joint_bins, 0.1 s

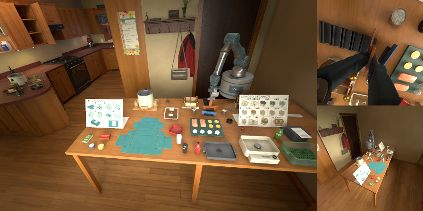R joints 31 44 115 0 21 44, 446 -249 924, 0 0 -100, 96 26 0, 5. Torso joints 318. Base. Camera 1851 -239 1730, -76 -36 -55, -38 92 -7

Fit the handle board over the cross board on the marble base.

128 126 128 128 130 128 0 128 128 128 128
